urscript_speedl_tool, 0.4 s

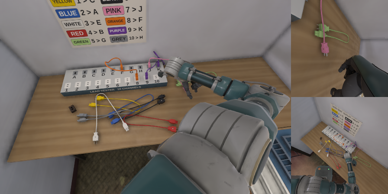R 253 594 402, 40 76 -51, 61 19 77, 30, tips 15 16 124, 15 78 125, 6 44 74, -10 40 66, -22 39 60. Base. Head -45 57. Camera 693, 0 84 54, 100 0 0

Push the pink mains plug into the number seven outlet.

speedl(in_tool([0.105, 0.121, -0.052, 0.13, -0.03, 0.63]), a=5)
rq_move(174)
set_thumb([0.000, 0.000, 0.000])
set_index([0.000, 0.000, 0.000])
set_middle([0.000, 0.000, 0.000])
set_ring([0.000, 0.000, 0.000])
set_little([0.000, 0.000, 0.000])
set_base([0.000, 0.000, 0.000])
set_head([0.00, 0.00])
